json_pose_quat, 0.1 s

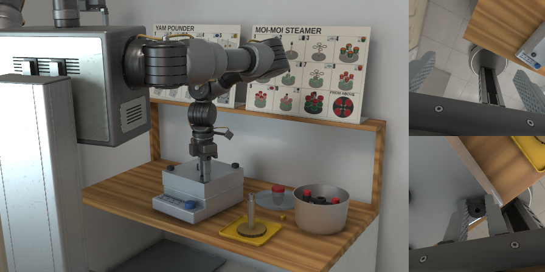R 418 -200 143, 1 -1 -100, -69 -73 0, 23. L 561 296 589, 0 0 -100, 0 -100 0, 110. Camera -964 -808 703, 88 39 -27, 39 -92 -3
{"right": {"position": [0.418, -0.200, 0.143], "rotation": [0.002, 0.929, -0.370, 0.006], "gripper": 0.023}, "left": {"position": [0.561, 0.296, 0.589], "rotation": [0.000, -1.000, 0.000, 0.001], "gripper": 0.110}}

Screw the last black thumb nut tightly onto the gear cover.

{"right": {"position": [0.413, -0.197, 0.142], "rotation": [0.002, 0.802, -0.598, 0.001], "gripper": 0.000}, "left": {"position": [0.559, 0.297, 0.590], "rotation": [0.000, -1.000, -0.001, 0.000]}}
